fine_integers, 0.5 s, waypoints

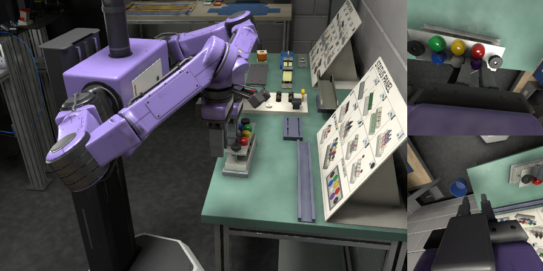R 421 -259 182, 0 0 -100, -6 100 0, 28. L 396 -57 88, 0 0 -100, 7 -100 0, 22. Camera 662 -1039 672, -29 82 -49, 95 31 -4
42113,-25937,18180,975,-31395,-23,2789,39593,-5725,8798,-31377,-1037,-23,2245

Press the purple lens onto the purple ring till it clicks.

42136,-25932,18214,974,-31392,-22,2789,39599,-5739,8782,-31386,-1045,-60,3745
